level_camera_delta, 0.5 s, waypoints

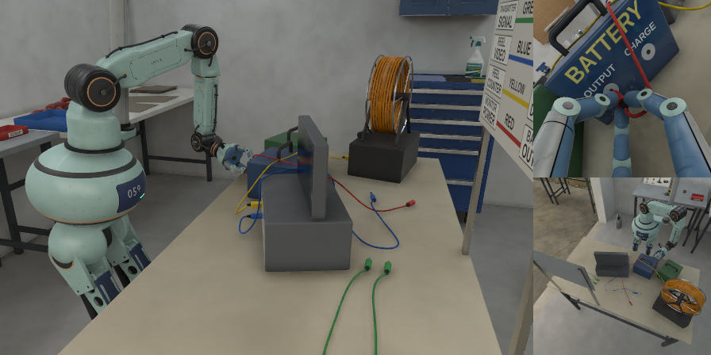R -50 447 1318, 70 19 -69, -38 92 -14, 8, tips 0 -14 145, 11 5 145, -10 5 145. Base. Camera 493, 0 34 94, 100 0 0

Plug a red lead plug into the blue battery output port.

R508500497501501498492t500509496i488494493m511494494 B500500500
